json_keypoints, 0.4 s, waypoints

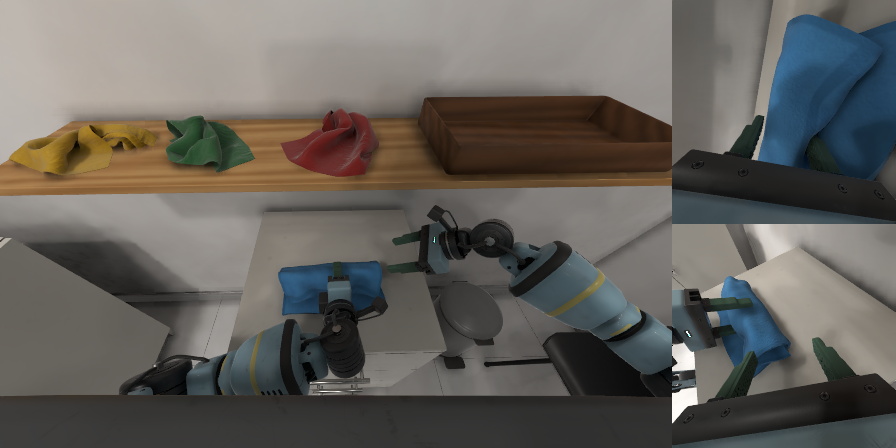R 505 -151 842, 23 74 -63, 95 -30 -1, 77. L 470 -3 792, 89 4 -45, -44 -3 -90, 55. Base. Head 0 49. Camera 185 0 1324, 66 0 -75, 0 -100 0
{"right": {"points": [477.4, -239.3, 918.1, 458.9, -136.1, 842.3, 551.1, -165.4, 841.7]}, "left": {"points": [362.5, -8.2, 845.2, 453.2, -4.6, 758.2, 486.5, -2.2, 825.4]}, "base": [0.0, 0.0, 0.000], "head": [0.002, 0.851]}

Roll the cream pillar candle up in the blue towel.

{"right": {"points": [477.7, -239.3, 917.8, 459.1, -136.1, 842.0, 551.3, -165.4, 841.3]}, "left": {"points": [342.6, -8.8, 862.1, 429.8, -4.7, 769.0, 469.2, -2.6, 846.6]}, "base": [0.2, -0.1, 0.000], "head": [0.002, 0.849]}
